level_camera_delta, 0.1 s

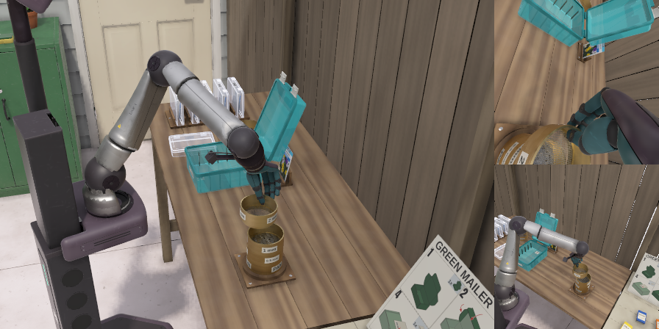R 47 927 1299, 21 96 -19, 21 15 97, 0, tips 16 40 124, 22 53 126, 4 51 125, -12 46 120, -28 49 110. Base. Camera 1117, 0 53 85, 100 0 0

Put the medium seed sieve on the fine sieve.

R518514478499501501500t502521491i498487495m501494497r500500500l500500500 B500500500
